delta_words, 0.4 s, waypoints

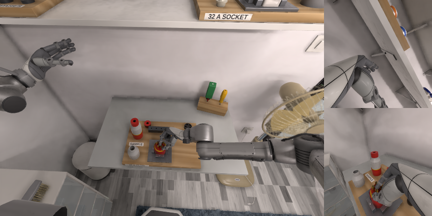R 1 704 336, -53 78 -33, -53 0 85, 4, tips 16 36 134, 17 63 135, 7 49 68, -11 47 60. L -334 277 492, 94 -10 33, 33 3 -94, 104, tips 9 10 133, 25 -112 135, 7 -113 135, -11 -113 131. Camera 818, 0 77 64, 100 0 0

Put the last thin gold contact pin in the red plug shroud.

R up 9 tipaway 0 open 1t500501500i499503501m500500500r500500500 L away 1 tipaway 0
